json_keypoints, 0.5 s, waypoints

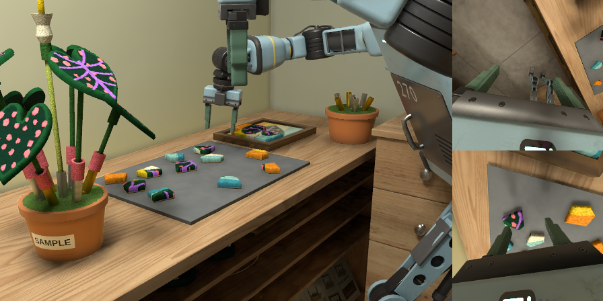R 521 -472 94, 11 -3 -99, -96 25 -11, 70. L 512 305 373, -1 0 -100, 0 -100 0, 110. Base. Camera 553 1019 470, -3 -96 -29, -100 4 -2
{"right": {"points": [508.0, -468.4, 213.6, 564.1, -483.2, 99.4, 478.0, -460.4, 89.4]}, "left": {"points": [512.9, 305.1, 492.7, 512.2, 239.6, 373.0, 512.2, 369.6, 372.4]}, "base": [0.0, 0.0, 0.000]}

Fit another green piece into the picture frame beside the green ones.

{"right": {"points": [623.8, -317.2, 179.8, 668.9, -310.5, 60.1, 580.2, -322.7, 59.5]}, "left": {"points": [512.8, 305.3, 492.9, 512.2, 239.6, 373.3, 512.2, 369.6, 372.6]}, "base": [0.2, 0.0, 0.000]}
